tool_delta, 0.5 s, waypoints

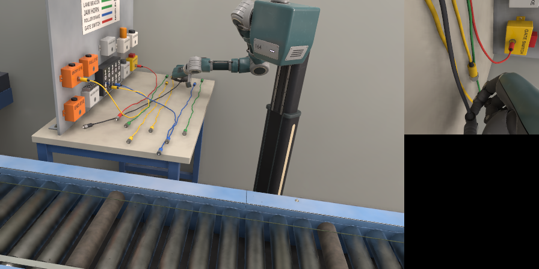R -63 610 1951, 17 65 74, -98 1 21, 2, tips 17 35 107, 18 60 109, 7 45 63, -10 41 57, -22 42 52. Base. Camera 1486, 4 43 90, 100 -9 0

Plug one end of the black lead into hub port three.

R456489557500500501498t505530475i507470474m500500500r500500500l500500500 B500500500
